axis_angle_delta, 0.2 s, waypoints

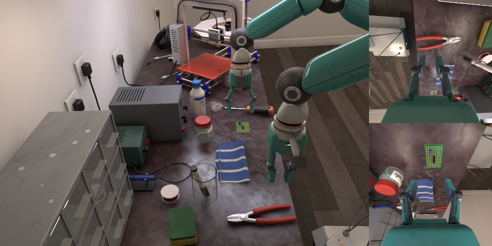R 620 -196 91, 1 25 -97, -100 -1 -1, 63. L 553 184 147, 5 0 -100, 100 2 5, 24. Camera 680 737 680, 12 -82 -56, -99 -9 -9

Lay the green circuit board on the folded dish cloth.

right position: -0.9 -1.0 -1.2; rotation: 0.89 0.44 0.10 0.9
left position: -2.3 2.5 0.8; rotation: 0.05 1.00 0.00 2.1
